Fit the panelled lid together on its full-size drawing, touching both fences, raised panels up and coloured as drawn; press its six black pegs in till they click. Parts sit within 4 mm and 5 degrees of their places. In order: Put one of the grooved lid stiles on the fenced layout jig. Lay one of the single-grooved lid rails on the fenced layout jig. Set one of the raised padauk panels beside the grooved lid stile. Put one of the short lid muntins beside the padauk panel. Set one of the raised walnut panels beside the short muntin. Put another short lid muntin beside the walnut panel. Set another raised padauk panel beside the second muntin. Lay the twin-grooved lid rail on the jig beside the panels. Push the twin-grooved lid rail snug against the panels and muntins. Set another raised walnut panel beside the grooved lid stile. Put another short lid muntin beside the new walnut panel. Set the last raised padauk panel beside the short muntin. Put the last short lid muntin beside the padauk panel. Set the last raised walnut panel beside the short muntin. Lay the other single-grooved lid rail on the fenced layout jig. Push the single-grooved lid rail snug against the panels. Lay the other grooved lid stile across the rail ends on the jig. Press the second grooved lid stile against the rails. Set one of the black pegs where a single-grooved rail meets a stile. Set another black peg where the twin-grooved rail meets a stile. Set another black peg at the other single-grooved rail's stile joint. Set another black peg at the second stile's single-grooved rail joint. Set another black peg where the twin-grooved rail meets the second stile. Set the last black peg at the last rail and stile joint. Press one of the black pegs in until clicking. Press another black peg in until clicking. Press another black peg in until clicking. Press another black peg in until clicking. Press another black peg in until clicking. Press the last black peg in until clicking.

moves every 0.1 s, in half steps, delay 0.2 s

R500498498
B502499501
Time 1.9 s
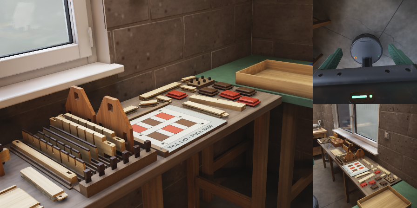C520 R623568478500600500597500478110e597469399

B506497505
B512494511
B518491517
B524488521
B529486526
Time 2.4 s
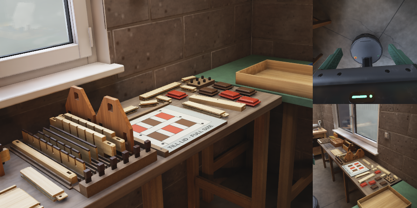C520 R623568481500600500598500480110e598469401

B534484531
B539481536
B545479540
B549477544
B553476547
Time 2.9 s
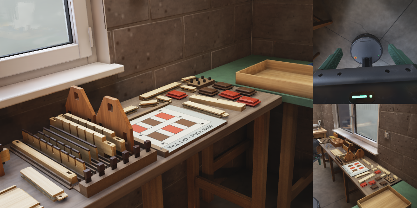C520 R620568500500600500600500491110e605469416

B556474551
B559473554
B562472556
B564471557
B565470558
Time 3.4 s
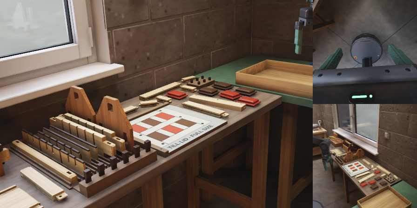C520 R612568531500600500599500510110e612469444

B566470559
B567470560
B567471560
B566471559
B565471558
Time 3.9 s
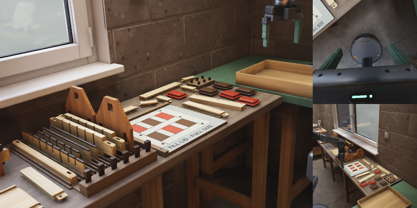C520 R594568564500600500595500532110e613469479

R500500498 B563471556
B560473554
B557474551
B553475548
B550477545
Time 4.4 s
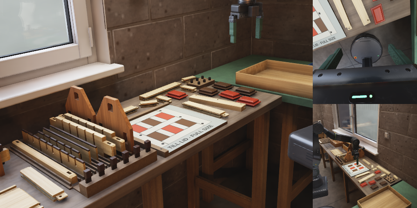C520 R571568591500600500586500551110e607469513

B546479541
B541481537
B536483533
B530485528
B525487523
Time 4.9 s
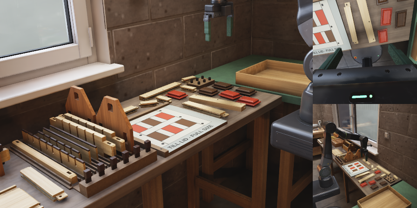C520 R550568608500600500577500564110e598469537

B519490518
B514493513
B508496507
hold
hold
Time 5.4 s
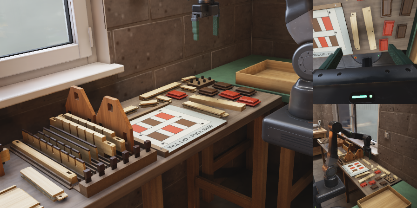C520 R540568614500600500572500570110e592469548

R521486483502500502500
R542472468504500504500
R560460457504498506500
R567456450504498506500
R569454448506498504500
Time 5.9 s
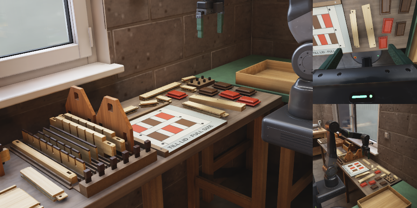C520 R545564609498600502572500570110e597467544

R567454448506500504500
R556462457504500504500
R544470468502500504500
R525484483
R508494494
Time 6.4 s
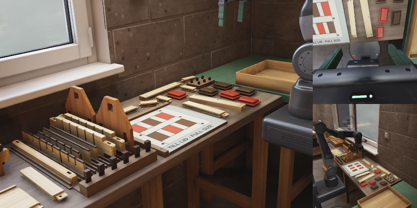C520 R562553597493600507571500570110e619465525

hold
hold
hold
hold
R492530508500498498460
R487562519498496498460
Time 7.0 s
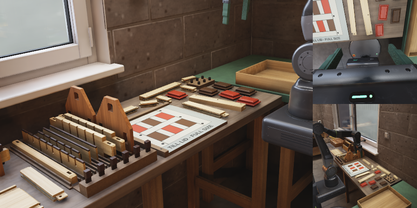C520 R564551595493600507571500570110e623466522

R481584525498496498460
R479592529498496498460
R478596529498496496473
R479598529498496496500
R479598527498496498500
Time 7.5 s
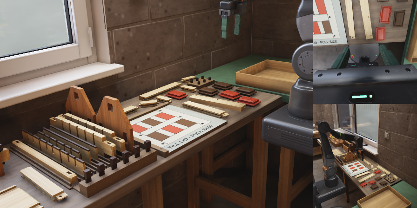C520 R560568600495600505569500573070e612465532

R479596527498494498500
R479596527498494498500
R479596529498496498500
R479596529498496498500
R479592527498496498500
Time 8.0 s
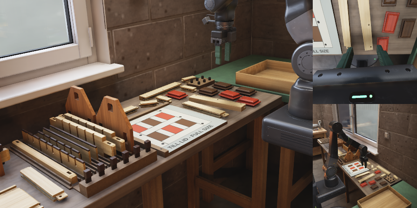C520 R554595608497600502565500576055e590470552

R483580523500496498500
R487564517500496498500
R492534508
R498510502500500500500
hold
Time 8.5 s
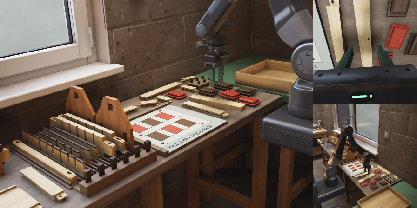C520 R549618615500600500562500578055e572482570

hold
hold
hold
R502496498
hold
hold
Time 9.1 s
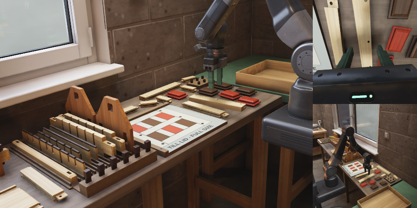C520 R549620615500600500562500578055e571483571

hold
R502518498
R504540496
R506554494
R504554494
R504550496
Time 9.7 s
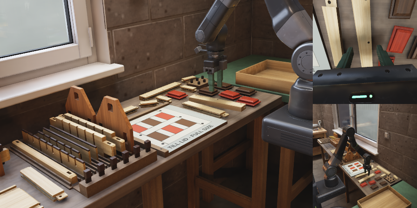C520 R549624615500600500562500578055e569485573

R502542498
R502524500
hold
R502500498
R502498498500500500476
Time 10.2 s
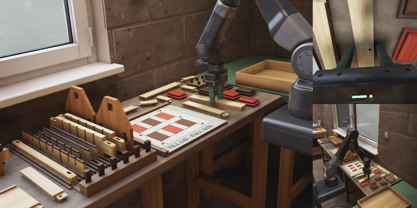C520 R550636614500600500562500578055e563492579

hold
hold
hold
hold
hold
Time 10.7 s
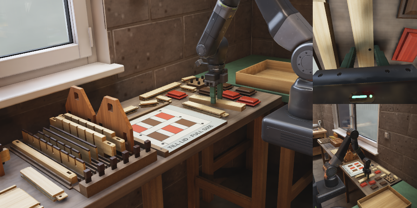C520 R550636614500600500562500578041e563492579

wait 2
R500468498
R496438494
R477436473
R453454452500502500500
R435476437500504500500
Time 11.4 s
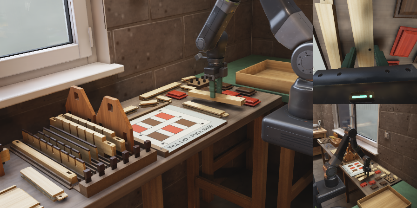C520 R549627613500600500562500578041e566488576

R428492430
R426498428500502500500
R426500428
R426500428500504502500
R426500428
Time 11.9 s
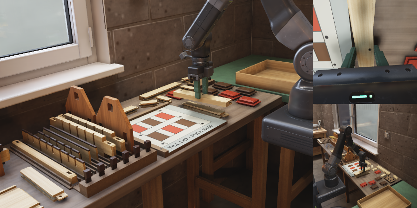C520 R530623596501600500564499576041e561484561

R428500428498504500500
R428500428
R428500428500502502500
R428500428500504502500
R426500428
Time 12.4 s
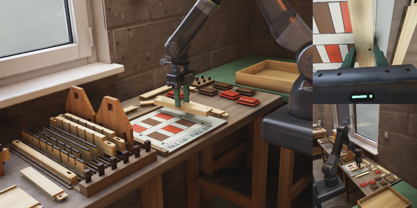C520 R510624576501600500567499574041e552487549

R426500430498502500500
R428498430498502502500
R428498430500504502500
R428500428
R430500430500502500500
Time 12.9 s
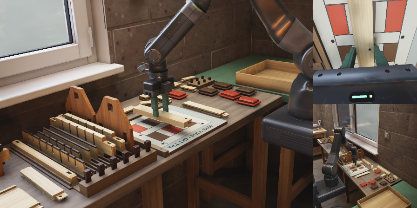C520 R489624557500600500569500572041e543492537

R441498441498502500500
R454498454498502502500
R475498473
hold
R502498500
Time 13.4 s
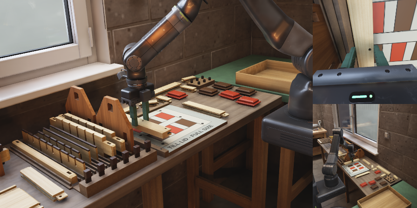C520 R473624541500600500570500571041e536499528

hold
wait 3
R504498502
hold
hold
hold
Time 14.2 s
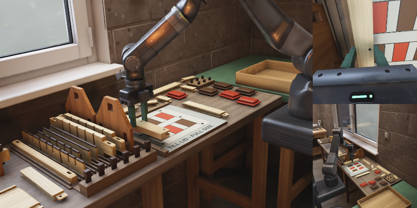C520 R473625541500600500570500571041e535499527

R502514500
R502532500
R502540500
R500534500
R494518498
R486504499
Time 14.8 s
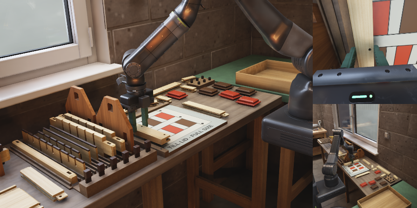C520 R473630541500600500570500571041e532502527

R490502501
R496502500
hold
hold
R498502500500500500510
R498502500500500500507
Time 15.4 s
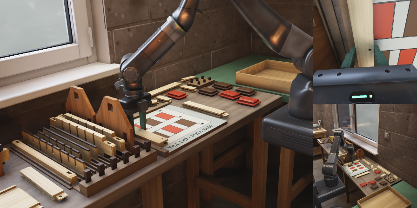C520 R471633541500600500571500571041e530505527

hold
hold
R502480500
R504448500
R512422499
R528412499
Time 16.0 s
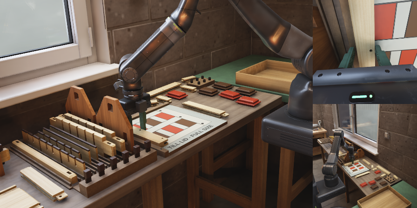C520 R470632541501600500571500571048e531505527

R552424493
R579452486
R577468478502490502500
R547468472504472504500
R518462465504454506500
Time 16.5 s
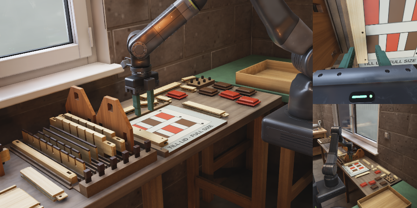C520 R481614539500600500571500571048e545490526

R502458462504444508500
R496452458505440510500
R493446452505438510500
R491444448503436510500
R491444446501438512500
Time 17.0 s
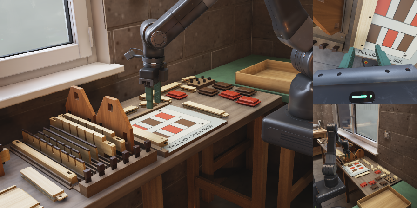C520 R486603530493600503536500593048e557482522

R493444446499438512500
R493442446497438510500
R493444448497438510500
R493450450497438510500
R494456456495438510500
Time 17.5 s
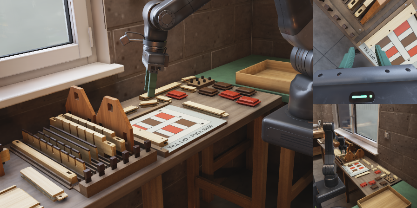C520 R483588515483598496477500597048e568476519

R492464462492440508500
R474468465494454506500
R444470461
R426476462
R427490474498500500500
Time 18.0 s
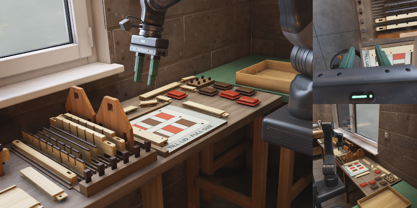C520 R480577503480596482431500572048e572474519

R449498489
R478498497
hold
hold
hold
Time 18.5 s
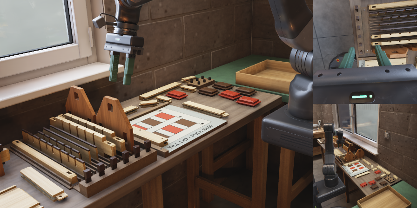C520 R464574497481596480429500571048e561480515

B503504501
B508514502
B515528504
B521540505
B523544506
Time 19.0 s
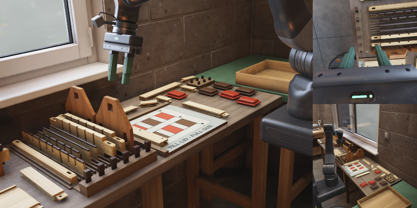C520 R462573496480596480429500571048e558480514

B520540505
B515529503
B507514501
hold
hold
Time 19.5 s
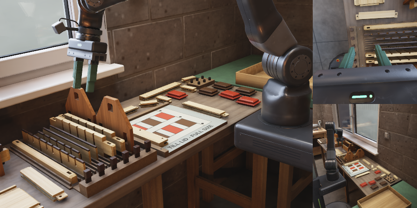C520 R439574486481596480428500569048e536480507

hold
hold
hold
hold
R504498502
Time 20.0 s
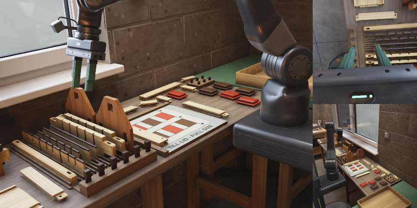C520 R440574486481596480428500569048e536480506

hold
hold
R488514497502518498500
R474532493504536496500
R465544490506548494500
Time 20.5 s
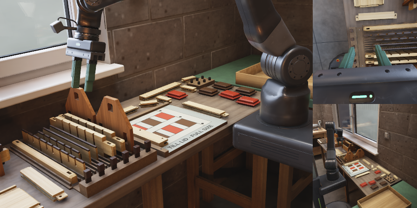C520 R440574486481596480428500569048e536480506

R461548490506554492500
R459550488506556492500
R459552488504558492500
R459552488502558492500
R461550488502558492500
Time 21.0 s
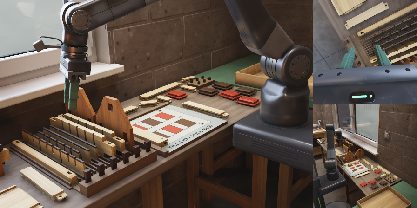C520 R430586483482598493464500593048e524489500

R461550486499558490500
R461550486499558490500
R461552486498558492500
R461550484498558492500
R461550484496558492500
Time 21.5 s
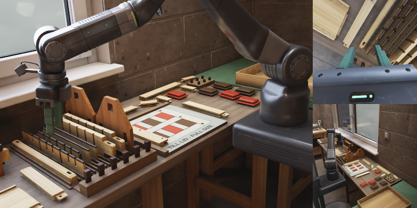C520 R418600480490599502518500598048e509506493

R461550484496556492500
R467542486494550494500
R475532489494538496500
R488516495498522498500
hold
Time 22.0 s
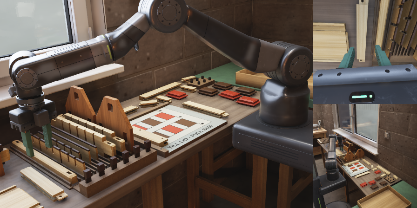C520 R408614475499600501565500576048e496528489

hold
hold
R502524500
R502550500
R502564500
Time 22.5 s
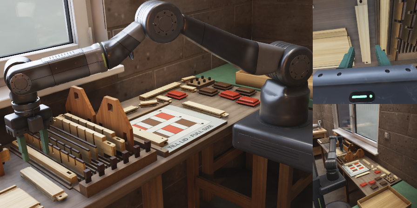C520 R406616475500600500572500569048e494532489

R500564500
R502562500
R502552500
R502528500
hold
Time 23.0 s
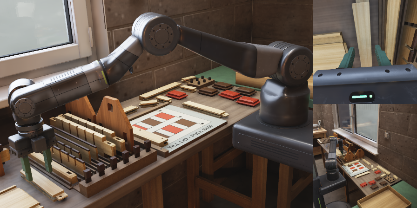C520 R405632475500600501572500569048e491540488

hold
R504498500498500500475
hold
R502498502500500500500
hold
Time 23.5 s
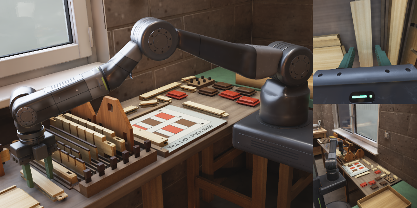C520 R405636474500600500572500569048e491542487

hold
hold
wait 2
R502464500
R502428500
R504400502
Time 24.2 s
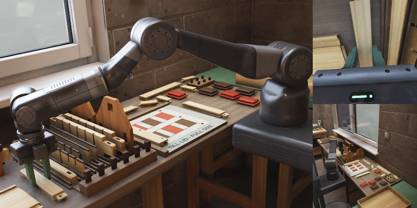C520 R406636475500600500572500569033e491543488

R508394506
R513390513
R517394523
R526400537
R533408548500498500500
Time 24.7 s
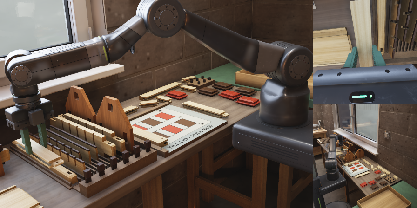C520 R407609476500600500572500569033e496529490

R539420558500486500500
R543436564500472500500
R543454564500456500500
R541468560502442500500
R541478560502436500500
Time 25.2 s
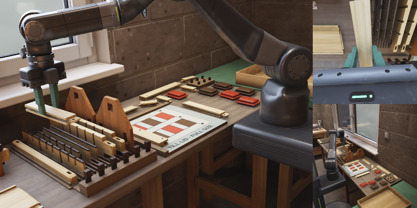C520 R416588491499600499561501579033e505509498

R545484564500436498500
R550488571500436498500
R552492577500436500500
R556496583500438500500
R559498589502440500500
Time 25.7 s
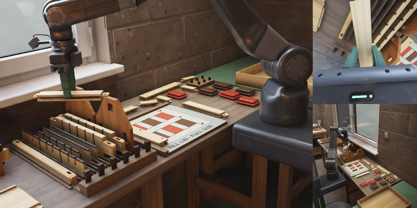C520 R428584509500600500506500600033e515496508

R561498591502440500500
R561496591500440500500
R559496587500440500500
R556498583500442500500
R556498583502456500500
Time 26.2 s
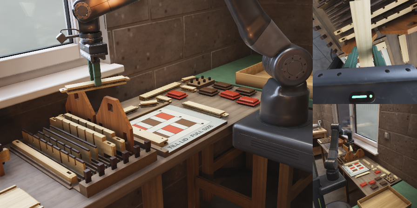C520 R443584533500600500451500587033e525486519

R559498585502476500500
R561498587500490500500
R561498589
R561498591
R561498591
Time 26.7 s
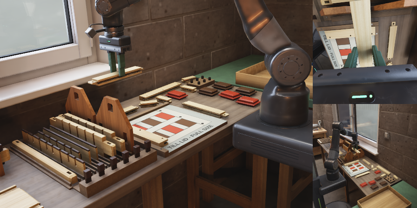C520 R459584556500600499429500571033e534480528

R561498591
R559504587
R546534566
R530570540
R513596517
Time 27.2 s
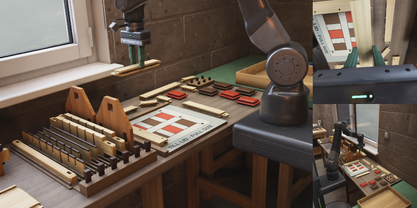C520 R474585580500600499429500571033e541478538

R504604504
R502606498
R502604498
R502590498
R502570500
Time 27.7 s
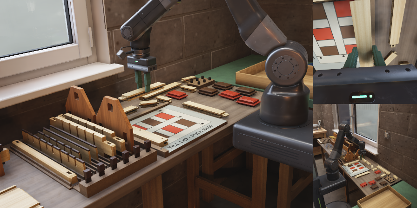C520 R477612584500600500429500571033e530486545

R502540500
hold
hold
hold
R504514500
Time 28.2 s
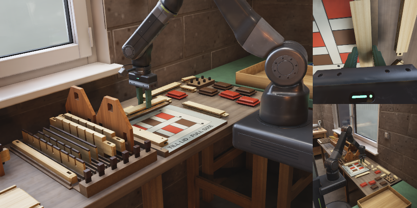C520 R476625584500600500429500571033e521493549

R504532500
R502538500
R502532498
R496518494
R489506491
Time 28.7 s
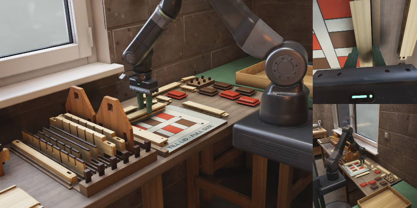C520 R477631584500600500429500571033e518496550

R485500489
R487498491
R487498491
R487498491
R492498492
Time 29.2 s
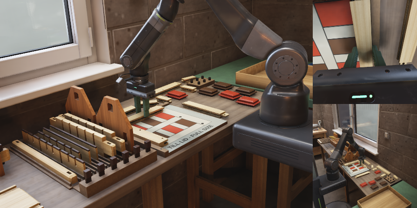C520 R473633582500600500429500571033e515498549

hold
hold
R498500500500500502510
R498500500500500502506
hold
hold
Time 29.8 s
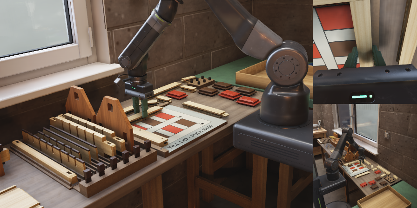C520 R472633581500600500429500571033e515499548

R502482500
R504450502
R517442523500500500540
R535462556500500500540
R548484582500500500540
